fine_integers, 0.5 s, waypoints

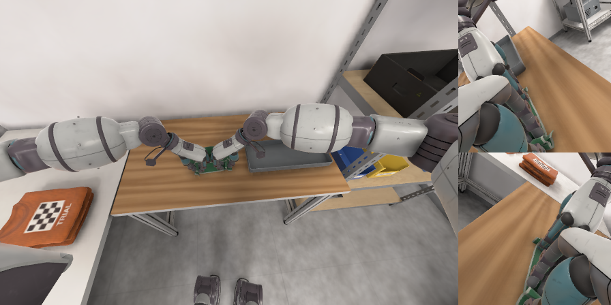R 537 72 821, 1 0 -100, -20 98 0, 15, tips 21 38 153, 30 75 154, 6 73 154. L 509 186 821, 0 0 -100, -20 98 0, 7, tips 21 -40 154, 30 -69 155, 6 -67 155. Camera 185 9 1433, 57 7 -82, 13 -99 0
53743,7199,82071,-3183,31185,-14,1481,2106,3848,15313,2962,7485,15416,603,7254,15448,50880,18640,82131,3183,-31226,55,726,2083,-3998,15424,2968,-6867,15496,599,-6662,15512

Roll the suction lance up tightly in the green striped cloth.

53612,7933,81651,-3181,31205,79,48,2172,4532,15298,2957,6756,15495,604,6279,15455,50944,18271,81763,3170,-31236,111,55,2196,-5258,15190,2970,-6022,15418,599,-6062,15412
